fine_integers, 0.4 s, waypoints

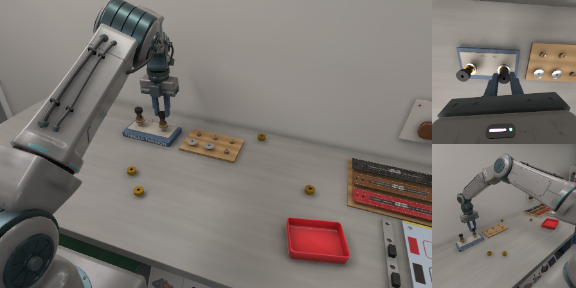R 712 126 918, 0 -1 -100, 13 -99 1, 24. Base. Camera -73 -326 1435, 77 26 -58, 33 -94 3
71155,12554,91799,31230,2108,-27,2449,0,0,0

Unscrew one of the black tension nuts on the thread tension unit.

71081,12720,91584,31317,1990,-81,3948,-5,0,4
